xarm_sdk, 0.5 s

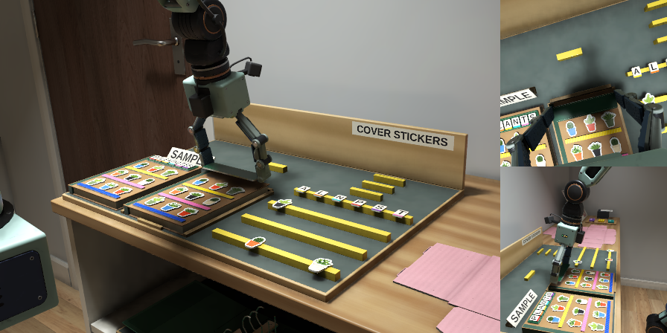R 557 162 49, 21 3 -98, 10 -99 0, 127. Camera -84 -603 400, 63 71 -33, 73 -68 -6
arm.set_servo_cartesian([556.5, 162.0, 49.0, -179.8, -12.0, 6.0])
arm.set_gripper_position(785)

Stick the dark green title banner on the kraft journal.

arm.set_servo_cartesian([556.5, 161.8, 37.9, -179.8, -12.0, 5.9])
arm.set_gripper_position(770)
